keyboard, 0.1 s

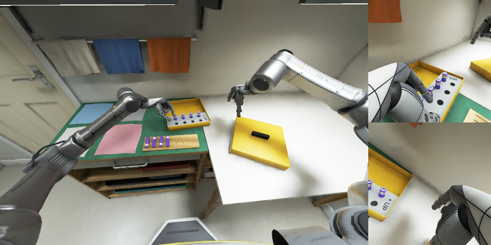R 247 387 493, 0 100 0, -6 0 100, 74, tips 9 -10 133, 17 112 134, 7 47 80, -11 44 71. L -71 450 492, 56 79 -24, -47 6 -88, 11, tips 15 -31 134, 16 -70 135, 7 -47 80, -11 -43 71. Base. Head -4 45. Camera 564, 0 71 70, 100 0 0

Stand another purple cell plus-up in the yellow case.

R> x1 L> a1 f3 s5 e3
